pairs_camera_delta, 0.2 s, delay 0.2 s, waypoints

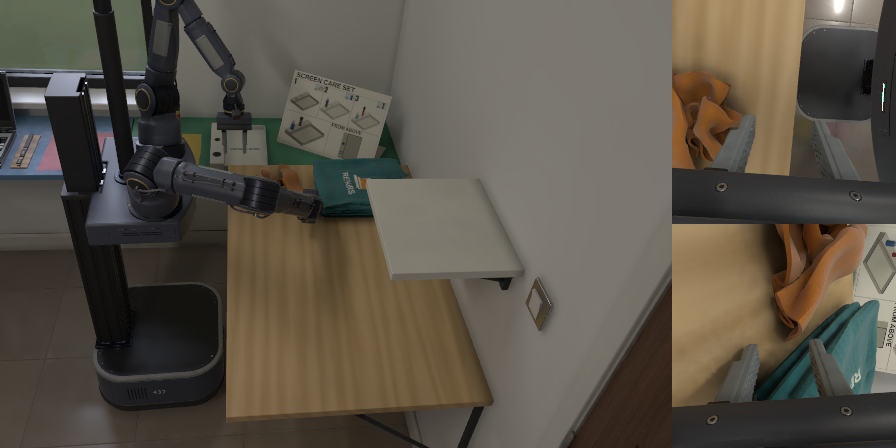R -91 -63 2123, -4 -5 100, 7 -100 -5, 45. L -335 -247 2043, -5 89 44, -99 2 -15, 51. Base. Camera 2172, 9 -76 -64

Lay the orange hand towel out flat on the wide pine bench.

R: position x=+1 y=-14 z=+26 rotation rx=-3.9 ry=-1.8 rz=-1.6 grip=+7 | L: position x=+1 y=+0 z=+0 | base forward=+0 left=+0 turn_left=+0.0
